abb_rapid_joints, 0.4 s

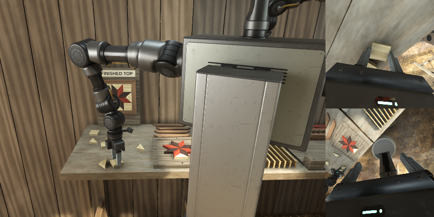R joints 131 0 -88 121 -68 36 -142, 317 13 453, 0 0 -100, 0 -100 0, 110. L joints 45 96 -126 118 -10 -24 -120, 88 543 23, 0 0 -100, -51 -86 0, 48. Torso joints 863. Base. Camera -673 -91 654, 83 43 -35, 46 -89 2
T_ROB_R: MoveAbsJ [130.9,0.3,-87.7,120.6,-68.0,35.5,-141.7], vmax, fine, tool0;
T_ROB_R: g_MoveTo 110.0;
T_ROB_L: MoveAbsJ [44.6,95.7,-125.6,118.4,-9.9,-23.9,-119.9], vmax, fine, tool0;
T_ROB_L: g_MoveTo 48.3;
Set_torso [862.8];
Set_base [0.0,0.0,0.0];

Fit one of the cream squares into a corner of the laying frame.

T_ROB_R: MoveAbsJ [130.8,0.3,-87.8,120.5,-68.1,35.5,-141.9], vmax, fine, tool0;
T_ROB_L: MoveAbsJ [46.9,100.7,-116.4,128.1,-23.7,-28.1,-105.5], vmax, fine, tool0;
T_ROB_L: g_MoveTo 38.3;
